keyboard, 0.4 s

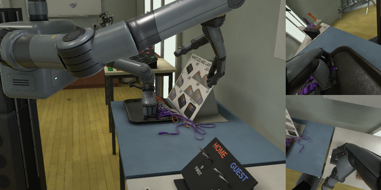R 145 172 825, -57 74 35, 79 61 0, 96, tips 17 -13 122, 29 106 123, 6 107 125, -18 107 121. L 13 552 1371, -2 100 -3, -12 3 99, 0, tips 17 -32 107, 25 -55 109, 6 -43 68, -13 -40 60. Base. Camera 558, 0 30 95, 100 1 0

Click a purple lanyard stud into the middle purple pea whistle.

L> a5 f2 w1 q2 x1 middle 0 -1 -3 ring 0 -1 0
